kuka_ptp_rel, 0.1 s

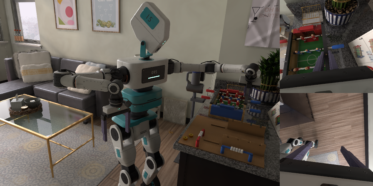R joints 48 99 -45 133 -83 88 -144, 287 -389 78, 0 0 -100, 0 -100 0, 128. L joints 89 52 -77 56 -129 111 106, 500 606 137, -20 49 -85, 93 37 0, 17. Torso joints 383. Base. Camera 1098 -936 655, -71 62 -34, 65 76 2

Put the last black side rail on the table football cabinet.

L: PTP_REL {A1 -0.48, A2 0.09, A3 0.02, A4 0.18, A5 0.08, A6 -0.33, A7 0.32}
L: GRIP(0.4)
